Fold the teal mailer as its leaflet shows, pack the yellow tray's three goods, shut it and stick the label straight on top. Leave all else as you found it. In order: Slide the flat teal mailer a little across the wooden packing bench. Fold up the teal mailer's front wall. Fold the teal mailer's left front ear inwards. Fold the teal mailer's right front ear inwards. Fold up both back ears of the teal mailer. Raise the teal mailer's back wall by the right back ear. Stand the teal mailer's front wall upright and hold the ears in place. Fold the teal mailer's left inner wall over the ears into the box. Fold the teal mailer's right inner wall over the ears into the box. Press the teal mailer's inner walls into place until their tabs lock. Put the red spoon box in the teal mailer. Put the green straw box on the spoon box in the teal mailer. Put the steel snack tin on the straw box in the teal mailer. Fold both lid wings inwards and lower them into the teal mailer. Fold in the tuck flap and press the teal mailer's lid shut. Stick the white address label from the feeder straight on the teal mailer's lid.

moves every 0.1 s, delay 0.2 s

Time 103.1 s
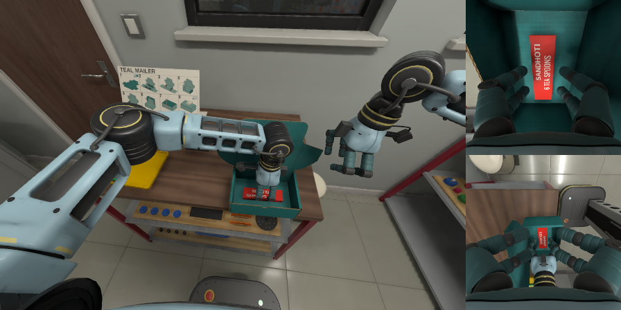C548 R566585317489599498490497401034t519475609i519525610m481525609r481475610e620540261 L525618321500600501507499600047t519531631i519468631m481469631r481531631e450551310 E506549

L430474506499475500500
L418490507499474500500
L413497507499474501500
L412500507499474501500e423498475
L412501509499475501500e428499469
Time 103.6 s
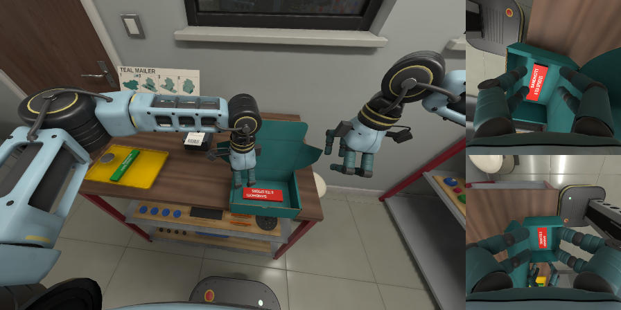C548 R566585317489599498490497401034t519475609i519525610m481525609r481475610e621540261 L500606324501600501475500597047t519531631i519468631m481468631r481531631e425545307 E506549

L413504513499474501500
L414507518500474501500
L415510522500474501500
L416512524500474501500
L416513526499474501500
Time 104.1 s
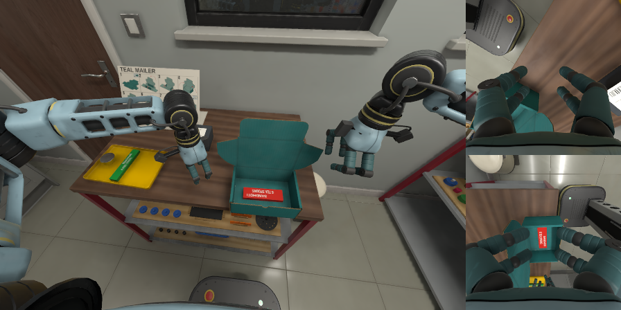C548 R566584318489599498490497401034t519475609i519525610m481525609r481475610e621540261 L467608330501600501444500583047t519531631i519468631m481469631r481531631e399546293 E506549

L416514526499474501500
L416514527500474501500e477506472
L416513527500474501500
L416513527500475501500
L416513526500474501500
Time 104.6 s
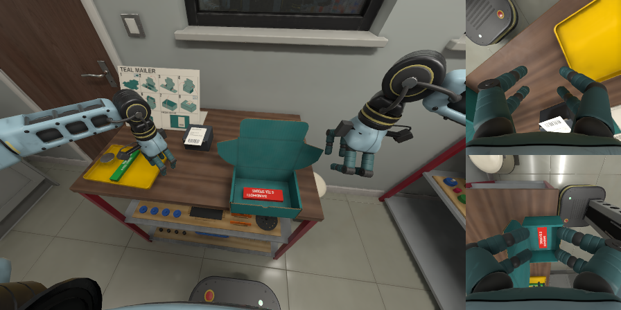C548 R566585318489599498490497401034t519475609i519525610m481525609r481475610e621540261 L435613340501600500419501558047t519531631i519468631m481469631r481531631e387550280 E506549

L416514526500474501500
L418513526501475501500
L428511522501478501500
L443509518501483502500
L464506511501489502500
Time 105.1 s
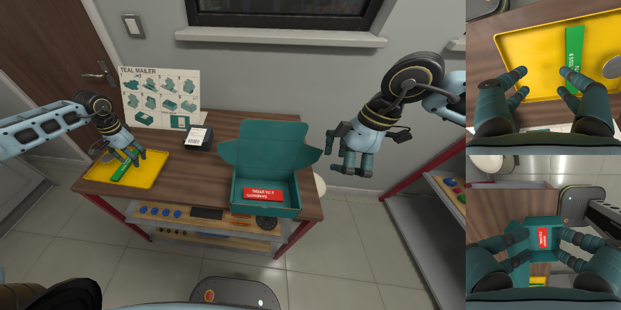C548 R566585318489599498490497401034t519475609i519525610m481525609r481475610e621540261 L403618351502600500404502528047t519531631i519468631m481469631r481531631e384552277 E506549

L481503505
hold
hold
hold
hold
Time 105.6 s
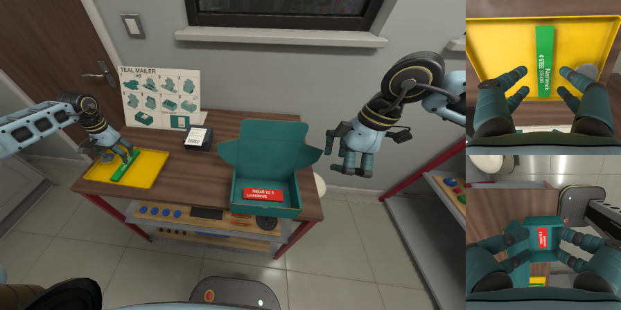C548 R566585318489599498490497401034t519475609i519525610m481525609r481475610e621540261 L394620353500600500402500519047t519531631i519468631m481468631r481531631e385553278 E506549

hold
hold
L501499499
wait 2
L501508499
L500517498
L500525498
L500527499
L500523499500499500500
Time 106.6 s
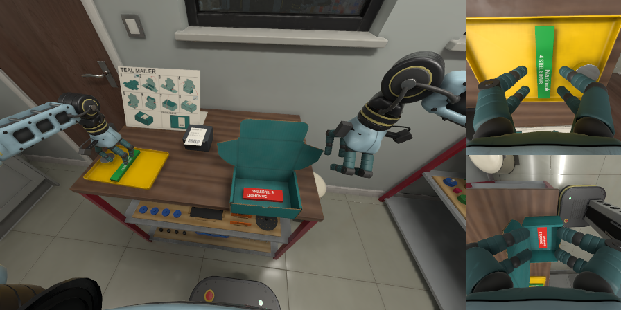C548 R566585318489599498490497401034t519475609i519525610m481525609r481475610e621540261 L394623353500600500402500519047t519531631i519468631m481469631r481531631e385554278 E506549

L500517499
hold
L500504499500500500500
hold
L501500499
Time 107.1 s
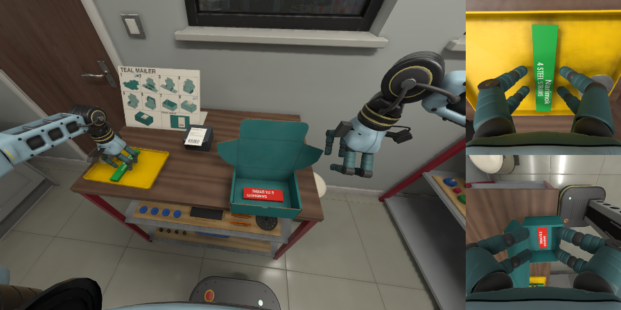C548 R566585317489599498490497401034t519475609i519525610m481525609r481475610e621540261 L394630353500600500402500518047t519531631i519468631m481468631r481531631e386556279 E506549

hold
hold
Lt500495500i500505500m500505500r500495500
hold
Lt500495500i500505500m500505500
Lt500495500i500505500m500505500r500495500
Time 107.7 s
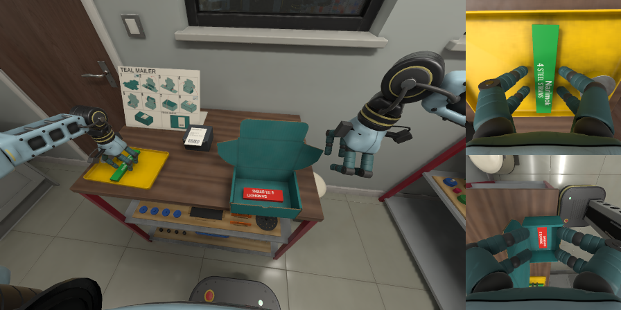C548 R566585318489599498490497401034t519475609i519525610m481525609r481475610e621540261 L394631353500600500402500518041t519528631i519471631m481471631r481528631e386556279 E506549

Lt500496500i500505500m500505500r500495500
Lt500496500i500505500m500505500
Lt500496500i500505500m500505500r500496500
Lt500496500i500505500m500505500r500496500
Lt500499500i500501500m500501500r500499500
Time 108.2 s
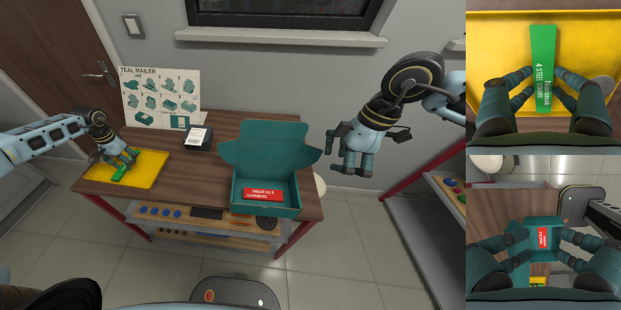C548 R566585318489599498490497401034t519475609i519525610m481525609r481475610e621540261 L394631353500600500402500518028t519522631i519478632m481478631r481522631e386556279 E506549

Lt500497499i500506498m500506498r500495498
Lt500493498i500511496m500511497r500489497
Lt500491497i500514495m500513496r500487496
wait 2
Le501496502
L500498499
L500495499
L500490499
L500482499
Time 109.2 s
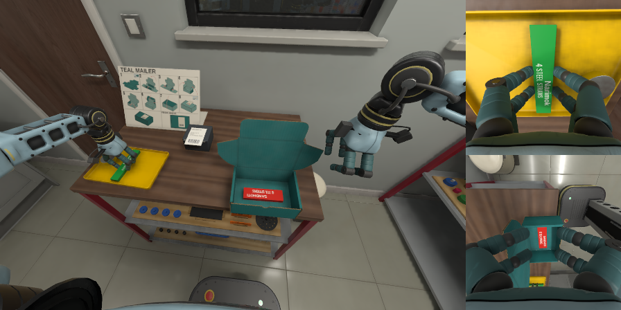C548 R566585317489599498490497401034t519475609i519525610m481525609r481475610e621540261 L394631353500600500402500518025t519521631i519479631m481479631r481521631e386555279 E506549

L501472499
L501471499
L501478499
hold
hold
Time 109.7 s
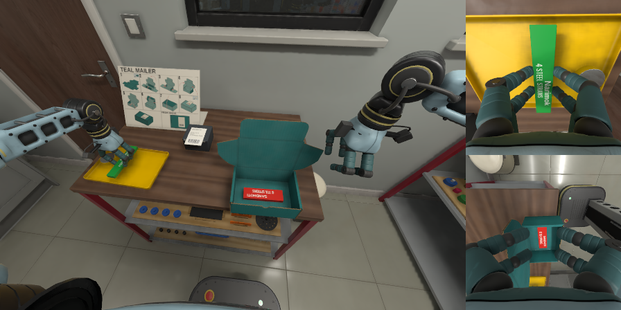C548 R566585318489599498490497401034t519475609i519525610m481525609r481475610e621540261 L394623353500600500402500518025t519521631i519479631m481479631r481521631e385552278 E506549

hold
hold
L508488496500507500500
L519477492500514500500
L537466486500525500500
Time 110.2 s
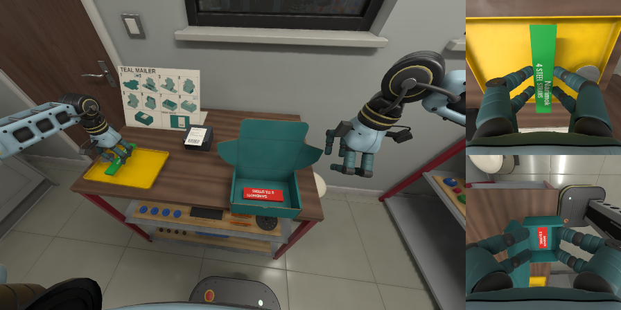C548 R566585317489599498490497401034t519475609i519525610m481525609r481475610e621540261 L394620353500600500402500519025t519521631i519479631m481479631r481521631e385552278 E506549

L554463480500534500500
L569470475500540500500
L579481471500542500500
L584489469500543500500e508494512
L587494467499543499500e512494518
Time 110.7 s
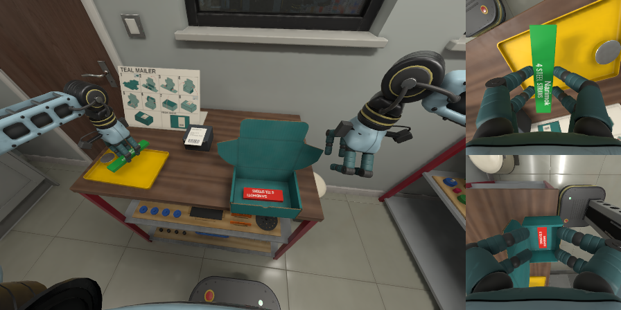C548 R566585318489599498490497401034t519475609i519525610m481525609r481475610e621540261 L415609346499600501419499558025t519521631i519479631m481479631r481521631e384550276 E506549

L588495467499543499500e517492524
L588496466499543499500e522493529
L588496467499543499500e530491535
L588496467499543499500e537493539
L588496468499541499500e544493541
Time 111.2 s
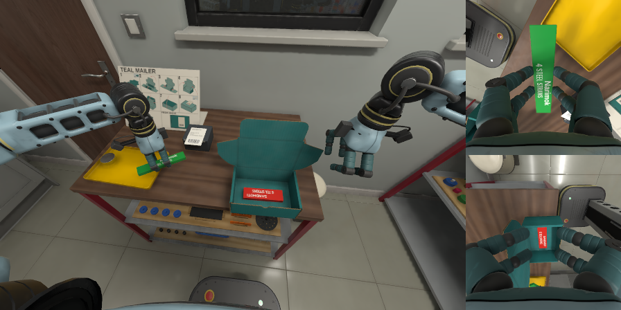C548 R566585318489599498490497401034t519475609i519525610m481525609r481475610e621540261 L449607335499600500464499593025t519521631i519479631m481479631r481521631e390547285 E506549

L589497471500536499500e552494542
L590498476500526499500e562494542
L592498482
L593499487
L593499489
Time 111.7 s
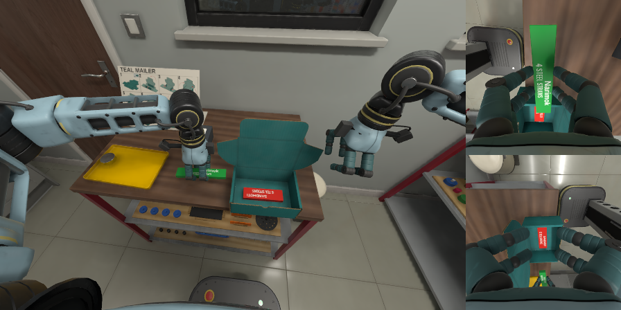C548 R566584318490599498490497401034t519475609i519525610m481525609r481475610e621540261 L483606325499600500508500600025t519521631i519479631m481479631r481521631e411544302 E506549

L593500490
L590504490
L575523491
L555544493
L532555496
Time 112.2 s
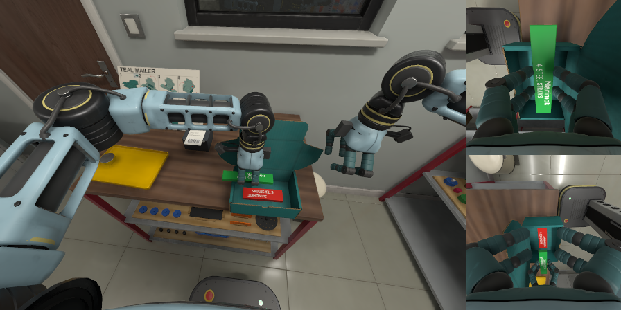C548 R566585317489599498490497401034t519475609i519525610m481525609r481475610e620540261 L518607322499600499509501600025t519521631i519479631m481479631r481521631e443545310 E506549

L515552498
L505538499
L501524499
hold
L499505499
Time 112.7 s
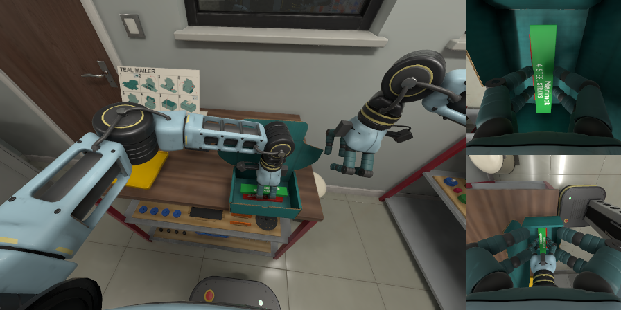C548 R565584317489599498490497401034t519475609i519525610m481525609r481475610e621540261 L526625321500600500509500600025t519521631i519479631m481479631r481521631e452554309 E506549

hold
L499500499
hold
hold
Lt500496499i500506498m500506498r500494498
Lt500501500i500501500m500501500r500501500
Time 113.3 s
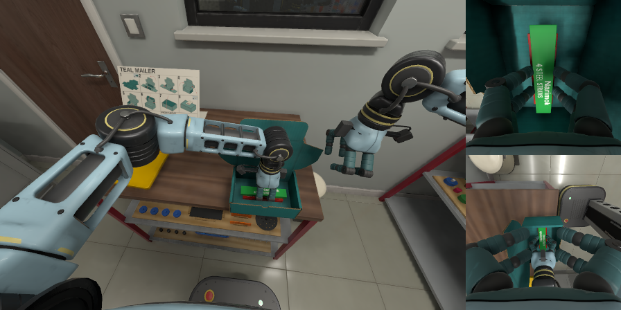C548 R566585317489599498490497401034t519475609i519525610m481525609r481475610e620540261 L526626321500600500509500600026t519521631i519478631m481479631r481522631e452555309 E506549

Lt500502500i500498500m500498500r500502500
Lt500504500i500496500m500496500r500504500
Lt500510500i500489500m500488500r500510500
Lt500513500i500487500m500486500r500512500
Lt500509500i500490500m500490500
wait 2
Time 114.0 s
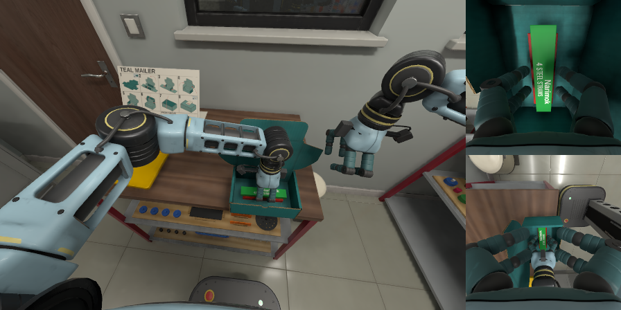C548 R566585317489599498490497401034t519475609i519525610m481525609r481475610e620540261 L526626321500600500509500600049t519533631i519468631m481467631r481532631e452555309 E506549

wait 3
L499496499
L499490499
L499476499
L499460499
L488450500
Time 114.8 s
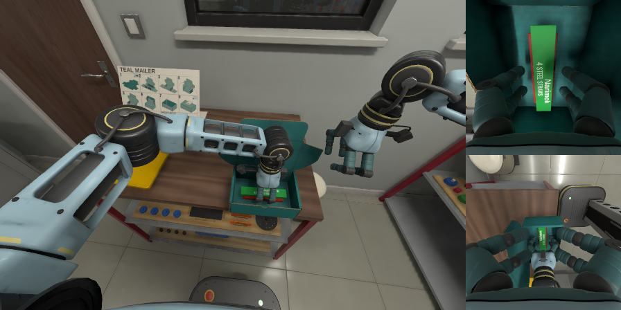C548 R566585317489599498490497401034t519475609i519525610m481525609r481475610e620540261 L526625321500600500509500600055t519535631i519464631m481465631r481536631e452553309 E506549

L468450502
L445461505
L427476507
L416489507e423490489
L412496507
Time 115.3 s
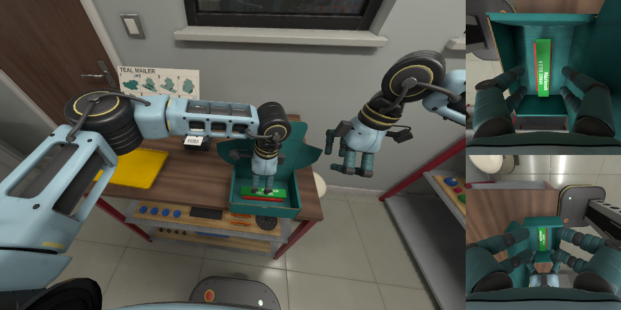C548 R565585317489599498490497401034t519475609i519525610m481525609r481475610e620540261 L516608322501600501509499600055t519535631i519464631m481465631r481536631e437545310 E506549

L411500508
L411501509
L411504513
L411506518
L412509522
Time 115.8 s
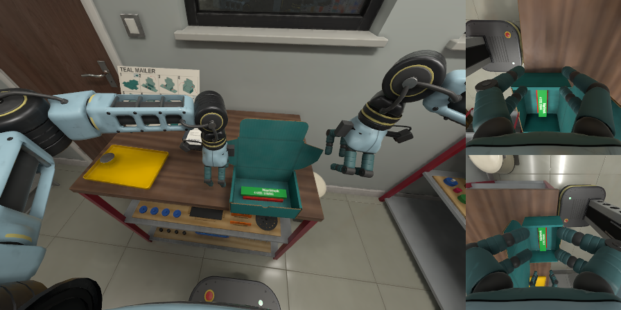C548 R566584317489599498490497401034t519475609i519525610m481525609r481475610e621540261 L483606326501600501509499600055t519535631i519464631m481465631r481536631e407545299 E506549

L413510525
L414511526
L414511526e471506467
L413511526
L413511527
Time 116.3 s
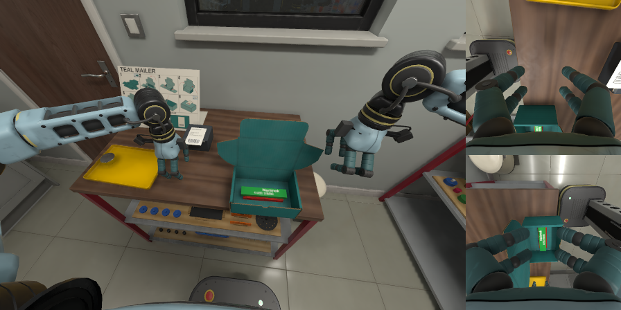C548 R566584318489599498490497401034t519475609i519525610m481525609r481475610e621540261 L449609335501600500509500600055t519535631i519464631m481465631r481536631e389549284 E506549

L413511527
L414511527
L414511526
L414510526
L413510526
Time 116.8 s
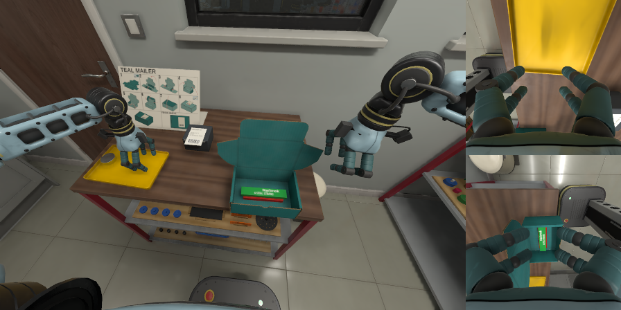C548 R566585318489599498490497401034t519475609i519525610m481525609r481475610e621540261 L416614346501600499509501600055t519535631i519464631m481465631r481536631e384551276 E506549

L413510526
Re499499501 L420510524e514502521
L434508520
L452505514
hold
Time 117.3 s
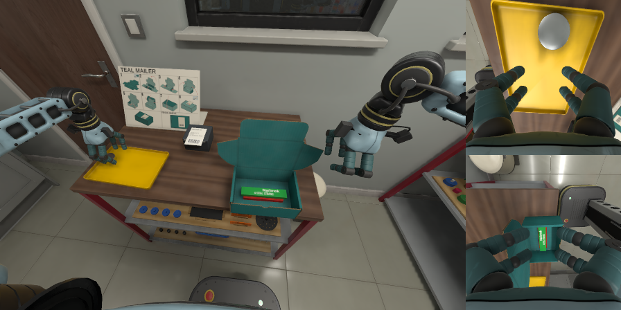C548 R566585318489599498490497401034t519475609i519525610m481525609r481475610e621540261 L384618356502600499509501600055t519535631i519464631m481465631r481536631e387553281 E506549

L487501503
L496500500
hold
hold
L497509501501498501500
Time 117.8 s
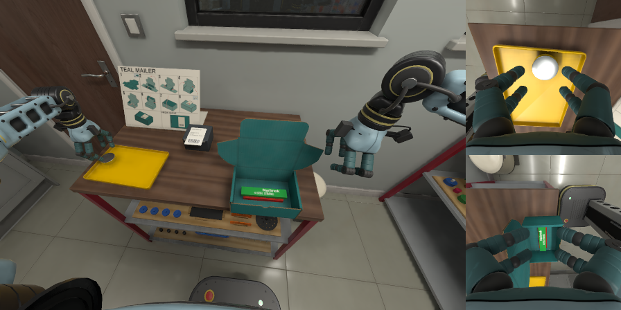C548 R566584317489599498490497401034t519475609i519525610m481525609r481475610e621539261 L374619359501600500509500600055t519535631i519464631m481465631r481536631e390553284 E506549

L494518503501496501500
L494526503
L496527502
L499523500
L500516499
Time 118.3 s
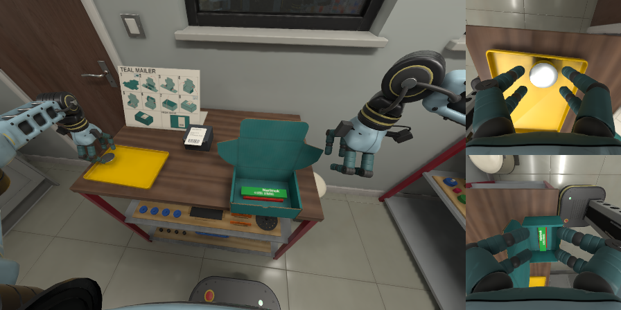C548 R566585317489599498490497401034t519475609i519525610m481525609r481475610e621539261 L372626360500600500506500600055t519535631i519464631m481465631r481536631e392556287 E506549

L501509499
hold
Lt500501500
hold
hold
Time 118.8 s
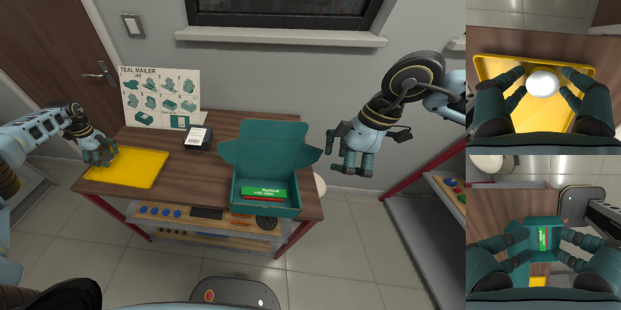C548 R566585317489599498490497401034t519475609i519525610m481525609r481475610e621539261 L372630360500600501506500600055t519535631i519464631m481465631r481536631e392558288 E506549

Lt500501501
Lt500495500i500505500m500505500r500495500
Lt500495500
Lt500495500i500505500m500505500r500495500
Lt500495500i500505500m500505500r500495500
Lt500495500i500505500m500505500r500495500
Lt500495500i500505500m500505500r500495500
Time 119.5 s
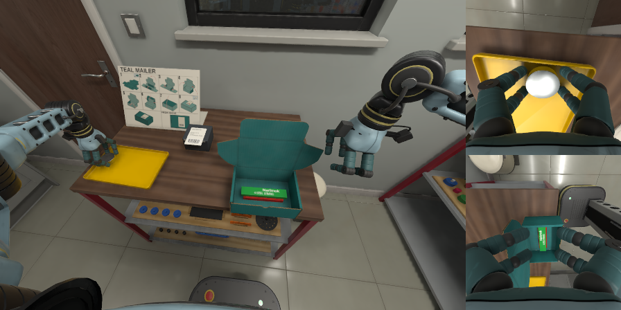C548 R566585317489599498490497401034t519475609i519525610m481525609r481475610e621539261 L372630360500600500506500600045t519531631i519469631m481469631r481531631e393558287 E506549

Lt500495500i500505500m500500499r500501500
Lt500495500i500505500m500500499r500501500
Lt500500499i500505500
Lt500498499i500504499m500507499r500494499
Lt500494498i500509497m500512498r500489498
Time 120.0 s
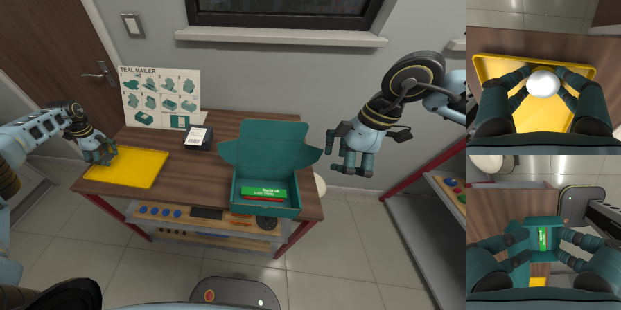C548 R566585317489599498490497401034t519475609i519525610m481525609r481475610e621539261 L372630360500600500506500600034t519524631i519475631m481470631r481530631e393558287 E506549

hold
Li500507498m500509498
Lt500494499m500509498r500490498
Li500507498m500510498
Li500508498r500489498
L501497499
L501492499m500511498
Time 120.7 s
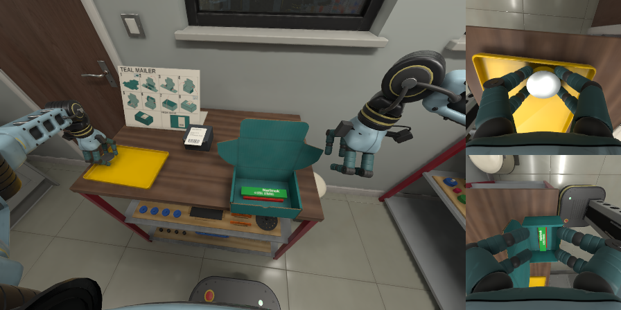C548 R566585317489599498490497401034t519475609i519525610m481525609r481475610e621539261 L372630360500600500506500600031t519524631i519477631m481472631r481528631e393558287 E506549

L501486499i500509498
L500476499t500494499
L500470499m500512497r500488497
L501474498t500493498i500510497m500513497
Li500511497m500514497r500486497
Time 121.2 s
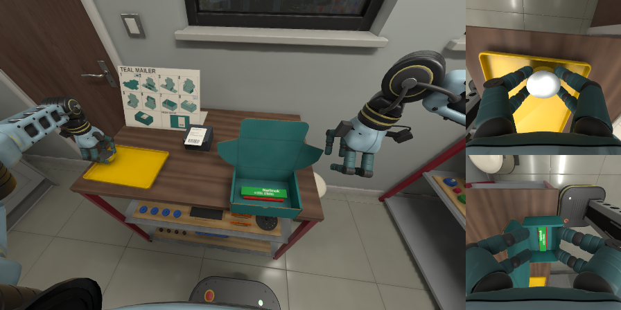C548 R566585317489599498490497401034t519475609i519525610m481525609r481475610e621539261 L372624360500600501506500600030t519523631i519477631m481472631r481528631e392555286 E506549

Lt500493498
hold
hold
L508488496
L518477493
L535466487
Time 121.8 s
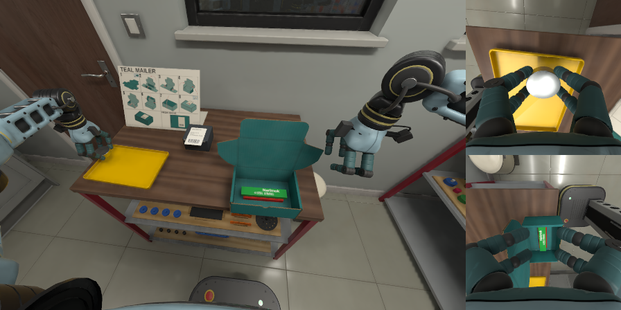C548 R566585317489599498490497401034t519475609i519525610m481525609r481475610e621539261 L372621360500600500506500600030t519523630i519477631m481472631r481528631e391554285 E506549

L552463482
L567470477499501500500
L576481474
L581490473499501499500
L583495472e498497496
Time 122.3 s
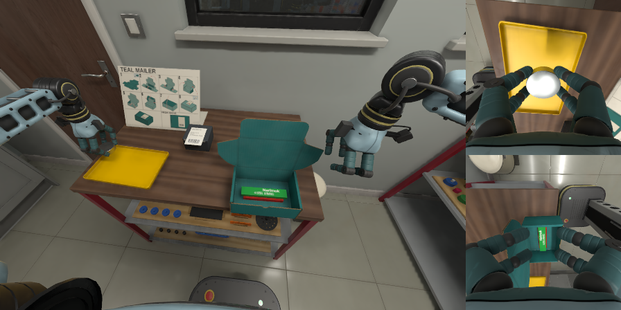C548 R566584318489599498490497401034t519475609i519525610m481525609r481475610e621539261 L389609355499600501506499600030t519523630i519477631m481472631r481528631e385550277 E506549

L584497472e502494502
L584497471
L584497471499501499500
L584497471
L584497471
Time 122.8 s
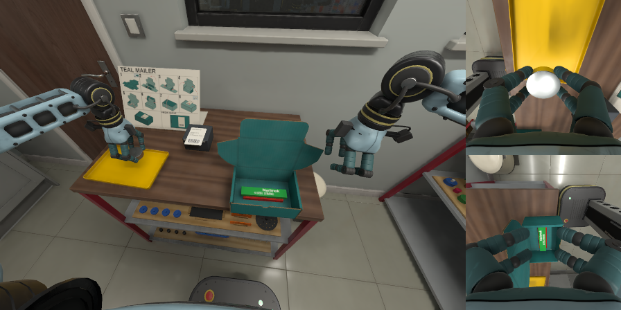C548 R566584318489599498490497401034t519475609i519525610m481525609r481475610e621539261 L421607345499600501507499600030t519523630i519477631m481472631r481528631e385548278 E506549

L584498471
L584498471500501499500
L584498471e539492538
L584497471e544490538
L584497472499501499500
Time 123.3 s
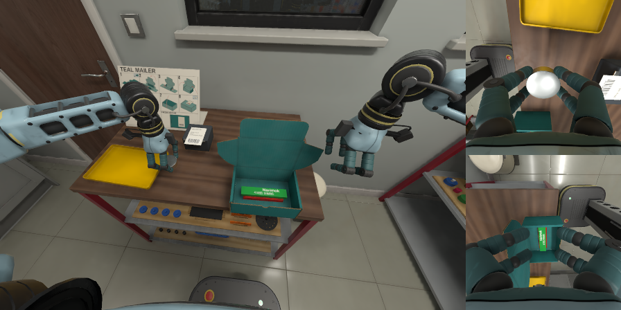C548 R566584318489599498490497401034t519475609i519525610m481525609r481475610e621539261 L454606334499600501508499600030t519523630i519477631m481472631r481528631e395546290 E506549

L585498473
L586498476
L586499481
L587499485
L588500489
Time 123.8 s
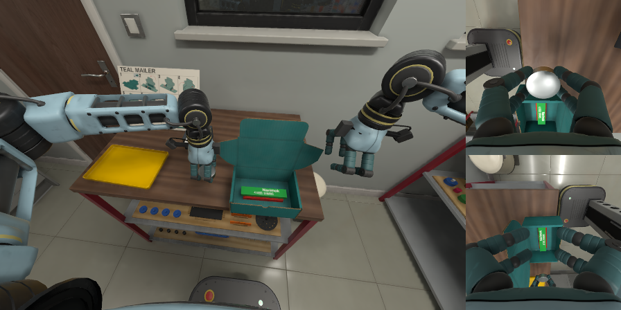C548 R566584317490599498490497401034t519475609i519525610m481525609r481475610e621539261 L487606325499600500509500600030t519523630i519477631m481472631r481528631e417543304 E506549

L586503490
L575517492
L560533493
L538544495
L520545497
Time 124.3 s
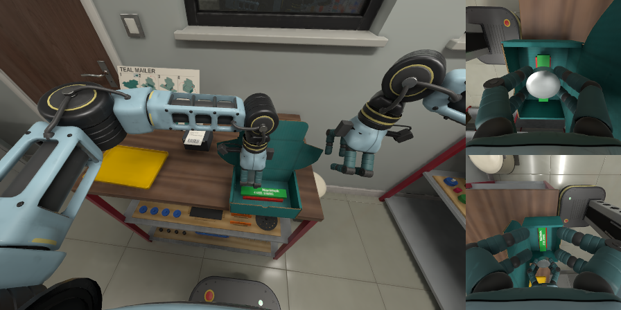C548 R566584317489599498490497401034t519475609i519525610m481525609r481475610e620539261 L519608322498600500509500600030t519523630i519477631m481472631r481528631e446546310 E506549

L507535498
L502523499
L500511499
hold
hold
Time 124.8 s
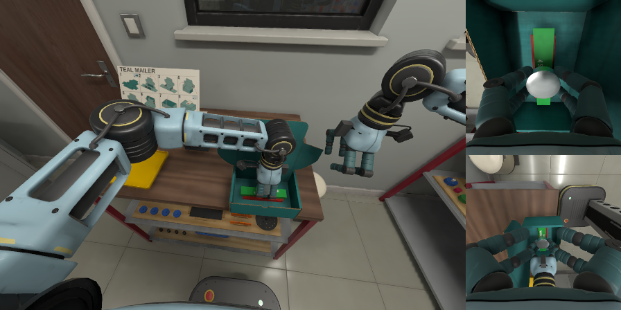C548 R565584317489599498490497401034t519475609i519525610m481525609r481475610e620539261 L526622321499600500509500600030t519523630i519477631m481472631r481528631e452552309 E506549

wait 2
Li501511497m501514497r501486497
L499499499i501511497m501514497r501486497
L498499499i501511497m501514497r501486497
Lt499494499i501511497m501514497r501486497
Li501511497m501514497r501486497
Li501511497m501514497r501486497
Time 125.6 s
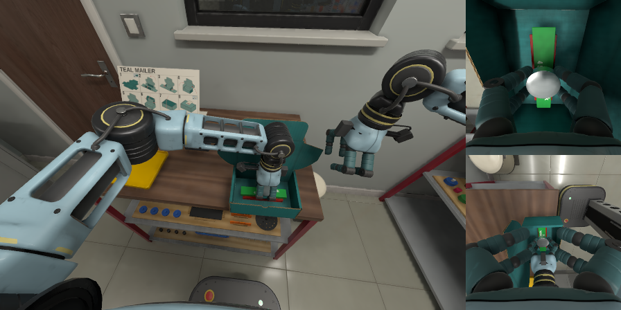C548 R566584317489599498490497401034t519475609i519525610m481525609r481475610e620539261 L526623321500600500509500600030t519523630i519477631m481472631r481528631e452553309 E506549

Li501511497m501514497r501486496
Lt500493498i501511497m501514497r501486496
Lt500495499i501508498m501511498r501490498
Lt500498499i500503499m500504499r500497499
Lt500501500i500499500m500499500r500501500
Lt500503500i500497500m500497500r500503500
Lt500505500i500495500m500495500r500505500
Lt500509500i500492500m500493500r500507500
Lt500507500m500495500r500504500
